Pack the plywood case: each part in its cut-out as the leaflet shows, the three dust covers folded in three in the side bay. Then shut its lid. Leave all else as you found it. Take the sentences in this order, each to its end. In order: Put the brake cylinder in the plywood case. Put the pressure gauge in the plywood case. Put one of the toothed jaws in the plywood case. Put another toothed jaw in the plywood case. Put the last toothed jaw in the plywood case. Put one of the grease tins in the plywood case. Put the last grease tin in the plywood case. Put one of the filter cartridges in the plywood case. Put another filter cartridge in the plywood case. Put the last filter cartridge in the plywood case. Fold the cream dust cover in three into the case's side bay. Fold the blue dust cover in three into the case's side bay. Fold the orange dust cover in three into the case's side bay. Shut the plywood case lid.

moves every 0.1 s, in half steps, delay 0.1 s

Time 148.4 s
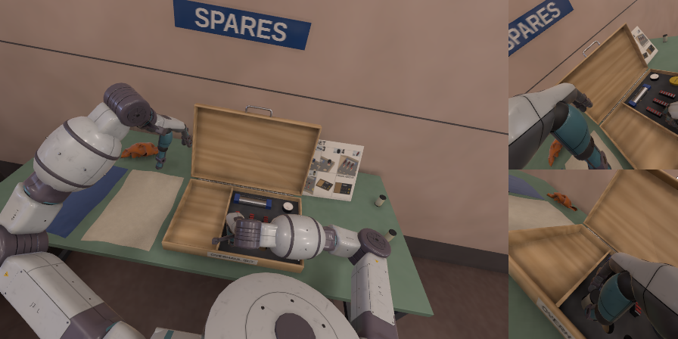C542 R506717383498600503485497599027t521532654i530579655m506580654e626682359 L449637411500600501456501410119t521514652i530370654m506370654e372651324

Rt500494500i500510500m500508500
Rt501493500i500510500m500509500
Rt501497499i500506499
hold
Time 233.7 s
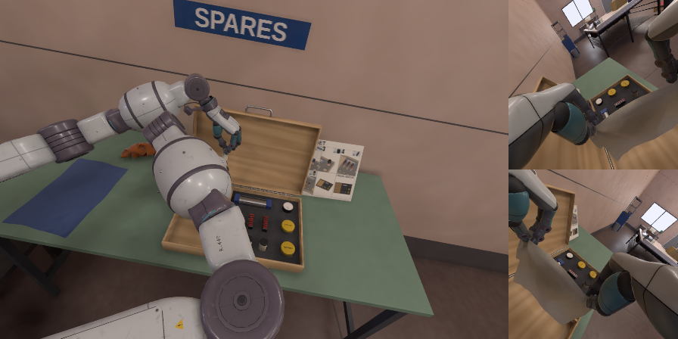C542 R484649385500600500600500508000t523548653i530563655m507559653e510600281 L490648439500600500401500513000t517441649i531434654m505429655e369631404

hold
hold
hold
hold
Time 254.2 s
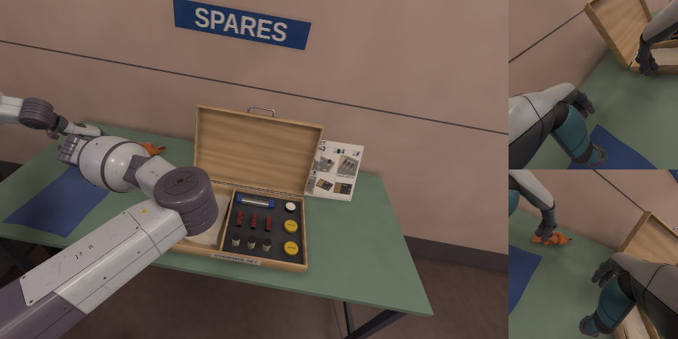C542 R396683417501600500549500587080t521507653i530609655m506608655e478603333 L355682450501600500435501424081t521493653i530392655m506392654e230602394

Le507468500
L497502500e512468501
L499500502e507478500
Le504492501
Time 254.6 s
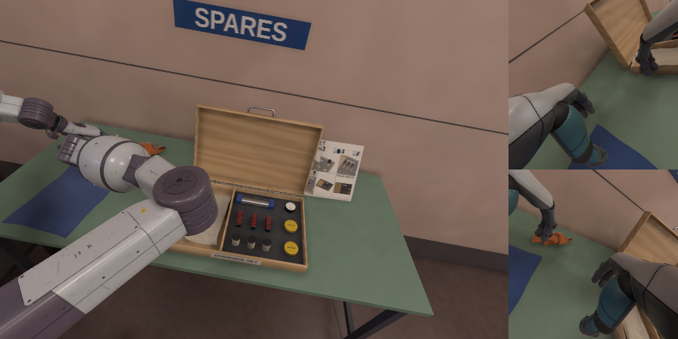C542 R396683417501600500549500587080t521507653i530609655m506608655e478603333 L355682450501600500435501424081t521493653i530392655m506392654e231596394

hold
hold
R469502522500490500500 L458502504502488501500e462542477
R440506543502480501500 L416506511500478503500e431578455
R422510550500476500500 L393514514500476503500e422588444
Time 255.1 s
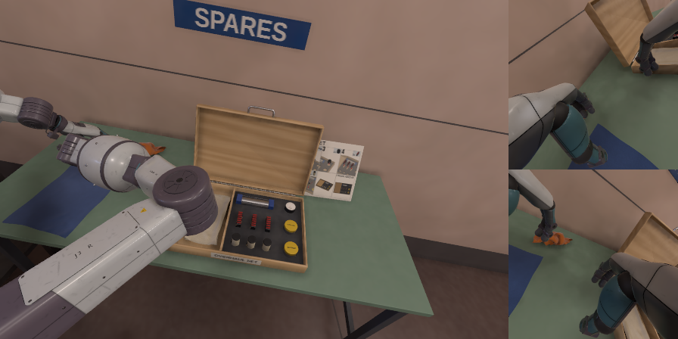C542 R394683418500600500547500588080t521507653i530609655m506608655e477603334 L352681450501600501437501422081t521493653i530392655m506391654e229599393

R425512549501478498500 L399516513500478500500e433576442
R433514548503480500500e452514539 L410518512500478500500
R441522544502480501500e455516534 L419520510502478501500
R445522542502480501500e459514530 L427522509502480501500
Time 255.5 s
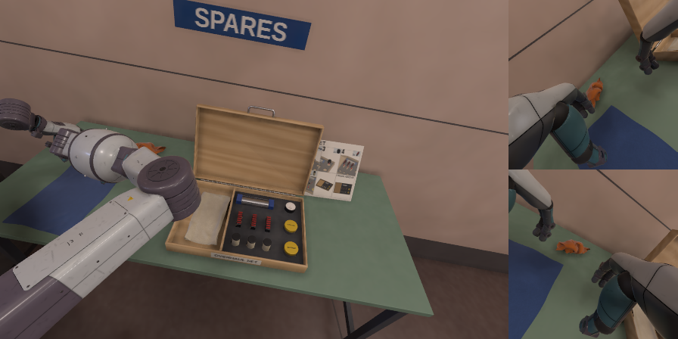C542 R377686430501600500530499595080t521507653i530609655m506608655e464606345 L328685453501600501453501412081t521493653i530392655m506391654e212616377

R450530535502484501500e463524527 L434530506499482502500
R467516525502490501500 L458518507499488502500
hold
hold
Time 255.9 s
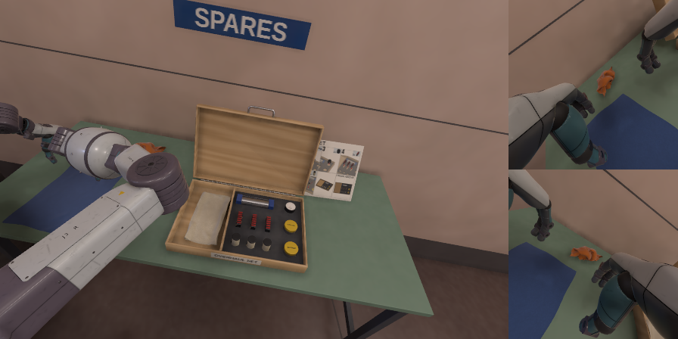C542 R368691436501600500521500598080t521507653i530609655m506608655e458609349 L317690454500600500463500407081t521493653i530392655m506391654e208620372

hold
hold
hold
R497502500
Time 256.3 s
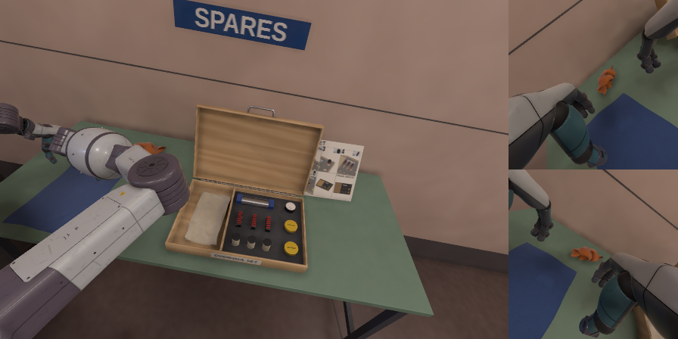C542 R369691436500600501521499598080t521507653i530609655m506608655e459610349 L318689454499600500463500407081t521493653i530392655m506391654e208620372

R499502502 L499500502
R502502501
hold
hold
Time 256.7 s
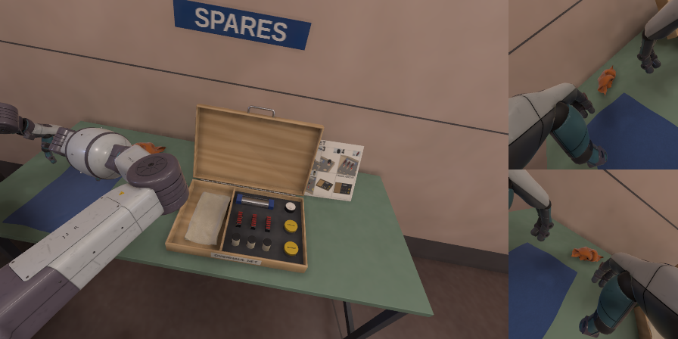C542 R368691436500600501521499598080t521507653i530609655m506608655e459610349 L317689454499600500463500407081t521493653i530392655m506391654e208620372

hold
R481514513500496500500 L478514504500494500500
R464526526500490500500 L456528506500488500500
R459534530500488500500 L450536508501486498500
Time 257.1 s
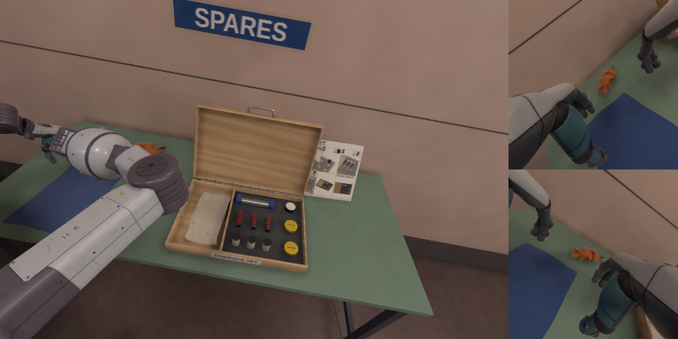C542 R367692437500600501520499598080t521507653i530609655m506608655e458611350 L316690454499600501464500407081t521493653i530392655m506391654e208621371

R465532529500490500500e470518518 L457534508501488498500e487506481
R472538522500492500500e471520516 L466538505500490500500
R479536519502494501500e476522512 L472540505499490502500
R487526511502496501500 L483526503
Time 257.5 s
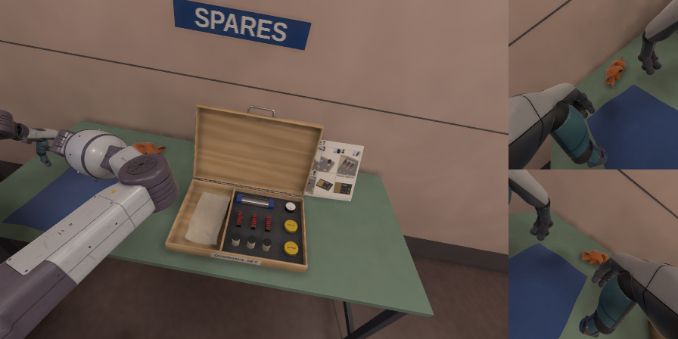C542 R359699443500600500512500599080t521507653i530609655m506608655e450616354 L307697456500600501473501404081t521493653i530392655m506391654e205623367

hold
R500500500
hold
hold
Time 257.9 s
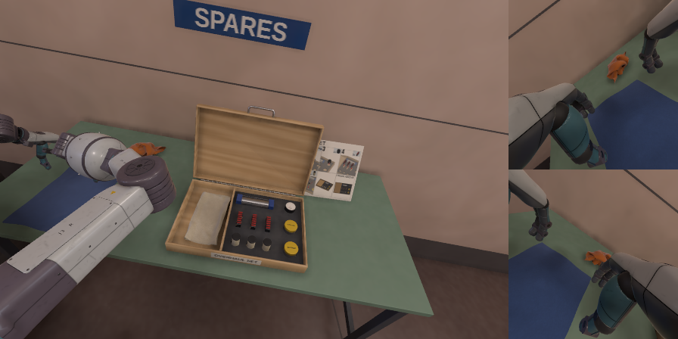C542 R358702444500600500511500599080t521507653i530609655m506608655e449618355 L305701456500600500475500403081t521493653i530392655m506391654e204623366

hold
R502500501
R503500502 L502500501
L503500500
hold
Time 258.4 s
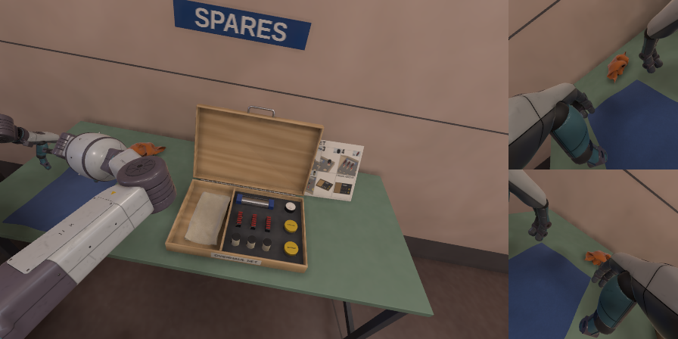C542 R358702444500600501511499599080t521507653i530609655m506608655e449618355 L305701456500600500475500403081t521493653i530392655m506391654e204623367

hold
hold
R491524506500496500500e497546500 L489524502500496500500
R482548514500494500500e490592500 L479548505500492500500
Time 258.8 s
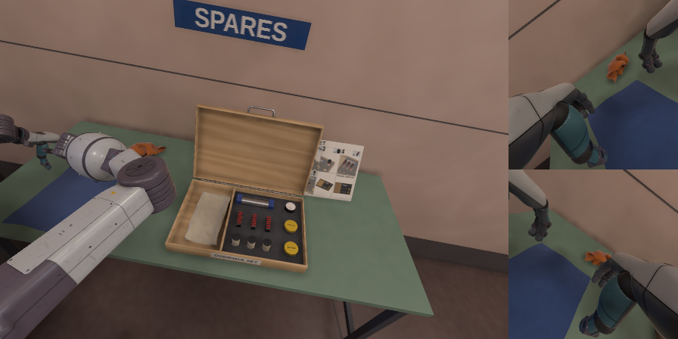C542 R358702444500600501510499599080t521507653i530609655m506608655e449618355 L305701456500600500476500403081t521493653i530392655m506391654e205623367

R481568516500494500500e485618497 L476564505500492500500
R483568517e481618492 L484566505500494500500
R487574511e482618484 L488570503502494501500
R493570507503498500500e481608482 L492566501
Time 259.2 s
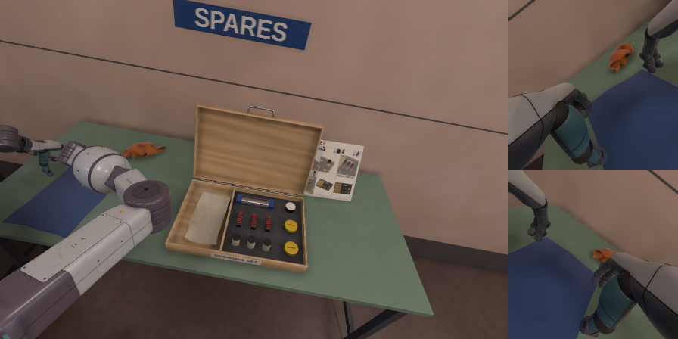C542 R354718448500600500507500600080t521507653i530609655m506609655e445645353 L300716457499600500481500402081t521493653i530392655m506391654e206623369

R498544503e489568485 L496542499501498498500
Re496528492
R500500500
R500502497500500500500 L498502499
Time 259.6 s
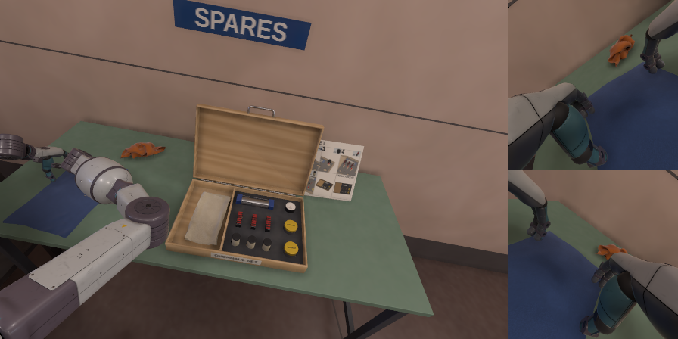C542 R354724448500600501506499600080t521507653i530609655m506609655e444654351 L300722457500600501482501402081t521493653i530392655m506391654e207623370

R500504500 L500504500
R502514501e496526492 L504516501
R502526501e493548485 L506528499
R501528498497498500500e494540488 L506526499
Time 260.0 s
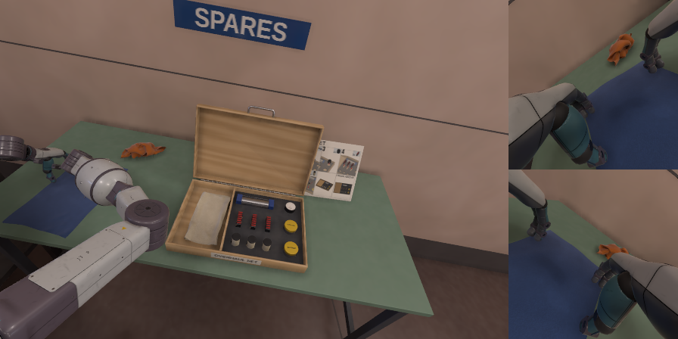C542 R354725448500600501506499600080t521507653i530609655m506609655e443656350 L300724457500600501482501402081t521493653i530392655m506391654e208622371

R500516500 L504514498
R500506500 L501508498
R500508497 L498510499
hold
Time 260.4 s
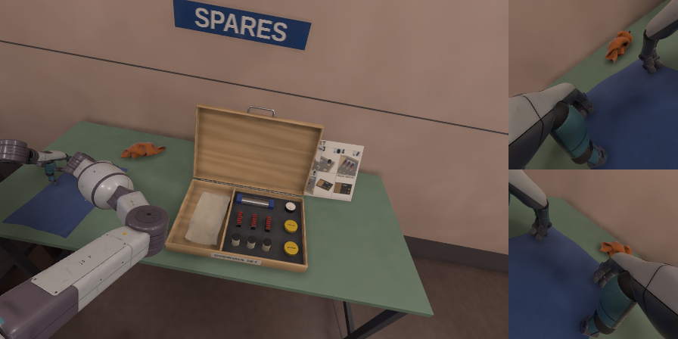C542 R354728448500600500505500600081t521507653i530609655m506609655e442661349 L301727457500600501482501402081t521493653i530392655m506391654e209622373

R500508500
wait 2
Rt500503500i500498500m500498500 Lt500498500i500502500m500502501
Rt500507500i500495500m500495500 Lt500494500i500505500m500505500
hold
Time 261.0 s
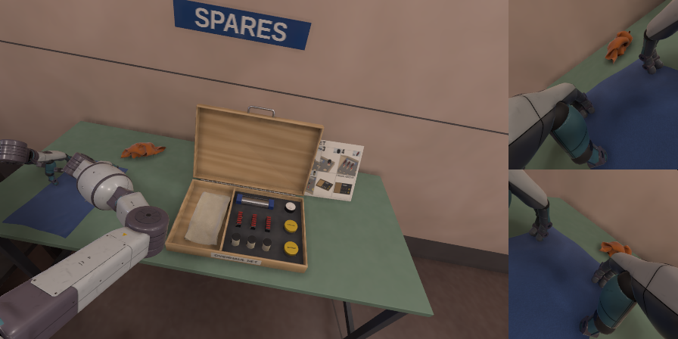C542 R354729448500600501505499600080t521508653i530608655m506609654e442662349 L301727457500600501482501402080t521492653i530393655m506392654e209622374

Ri500495500m500495500 Li500505500m500505500
Rt500505500i500495500m500495500 Lt500496500i500505500m500505500
R500508503500502500500t500505500i500495500 Lt500496500i500505500m500505500
Ri500495500m500496501 Lt500496500i500505500m500505500
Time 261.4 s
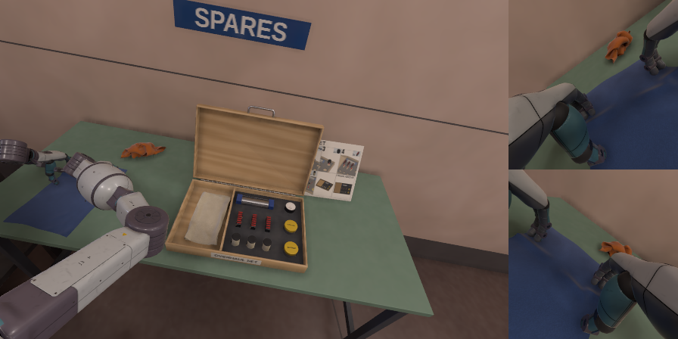C542 R354729448500600500505500600069t521513653i530601655m506603654e442662349 L301727457500600501482501402070t521488653i530399655m506398654e209622374

R500508500500500500500t501505500i500495500m500496500 Lt500495500i500505500m500505500
Rt501505500i500495500m500496500 Li500505500m500505500
Rt501505500i500495500m500495500 Lt500495500i500505500m500504500
R502508501i500495500m500496500 Lt500495500i500505500m500504500
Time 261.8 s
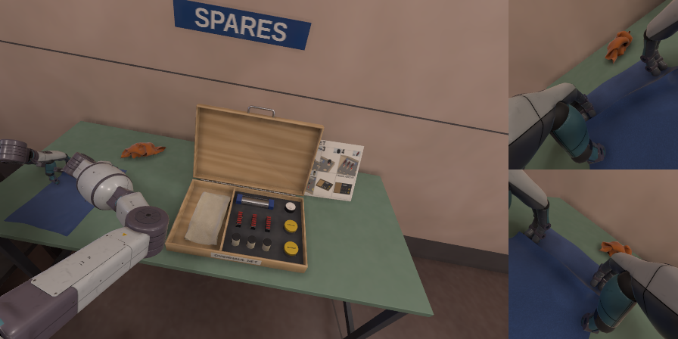C542 R354729448500600500505500600061t521515653i530597655m506598654e442662349 L301727457500600501482501402061t521485653i530404655m506404654e209622374

Rt500505500i500495500m500496500 Li500505500m500504500
Rt500505500i500495500m500496500 Lt500495500i500505500m500504500
Rt500505500i500495500m500496500 Lt500495500i500505500m500504500
Rt500505500i500495500m500496500 Lt501495500i500505500m500504500
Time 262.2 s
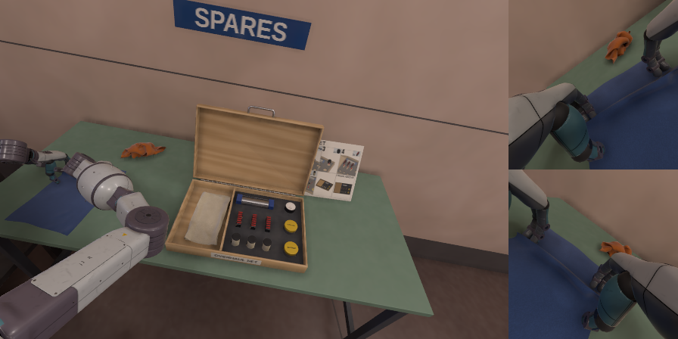C542 R354729448500600500505500600053t521518653i530592655m506593654e442662349 L301727457500600501482501402052t521481653i530409655m506409654e209622374

Rt500505500i500495500m500496500 Lt501495500i500505500m500504500
Rt500505500i500495500m500496500 Lt500495500i500505500m500504500
Rt500505500i500494500m500496501 Lt500495500i500505500m500504501
Rt500506500i500494500m500496501 Lt500495500i500506500m500504501
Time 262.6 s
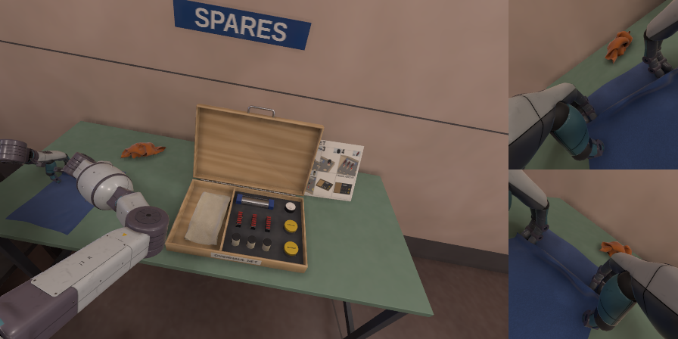C542 R354728448500600500505500600046t521521653i530587655m506588654e442662349 L301727457500600501482501402043t521477653i530414655m506414654e209622374

Rt500506500i500494500m500495500 Lt500494500i500506500m500505500
Rt500506500i500494500m500495500 Lt500494500i500506500m500506500
Rt500506500i499494500m500495500 Lt500494500i500506500m500505500
Rt500507500i499494500m500495500 Lt500494500i500506500m500505500
